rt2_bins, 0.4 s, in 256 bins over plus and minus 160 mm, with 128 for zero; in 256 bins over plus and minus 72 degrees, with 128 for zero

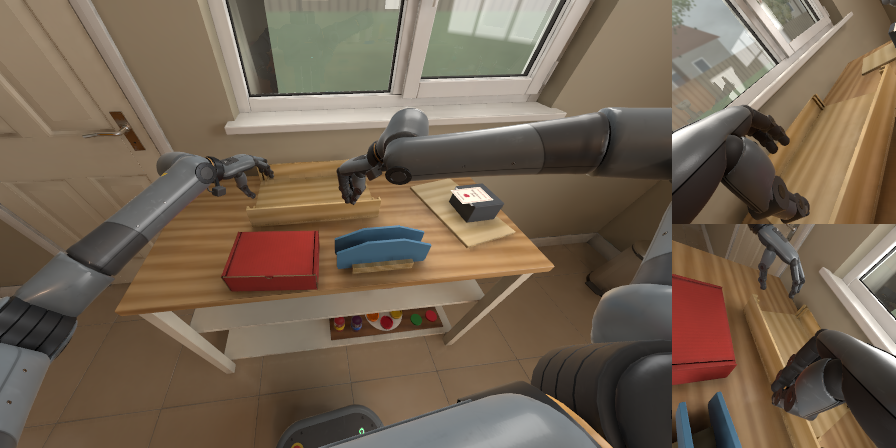R 571 -158 198, 0 1 -100, 82 57 1, 0, tips 17 40 123, 24 52 125, 6 50 125, -13 52 121. L 741 83 165, 29 -30 -91, -61 67 -42, 66, tips 17 -5 124, 27 -88 125, 6 -88 125, -16 -88 121. Base. Camera 129 -16 567, 69 -16 -71, -22 -97 0

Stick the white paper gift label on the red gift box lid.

0 128 127 128 128 128 128 255 128 128 128 128 128 128 128 128 128 128 128 128 128 126 128 128 128 128 78 128 128 128 128 128 128 128 128 128 128 128 128 138 127 110
